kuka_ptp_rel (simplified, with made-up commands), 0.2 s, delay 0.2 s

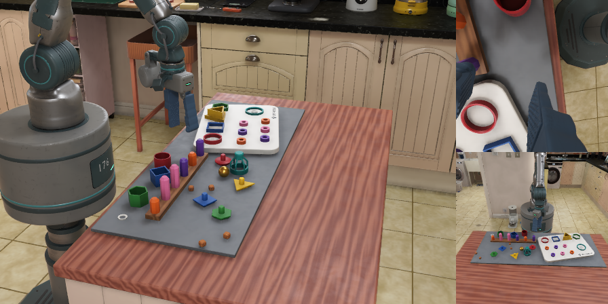R joints 2 11 133 1 36 -62, 398 -14 92, 0 1 -100, -86 51 0, 58. Torso joints 164. Base. Camera 858 -1307 669, -21 87 -44, 97 23 0

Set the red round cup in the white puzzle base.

PTP_REL {A1 5.44, A2 1.01, A3 0.68, A4 0.50, A5 -2.03, A6 -8.71}
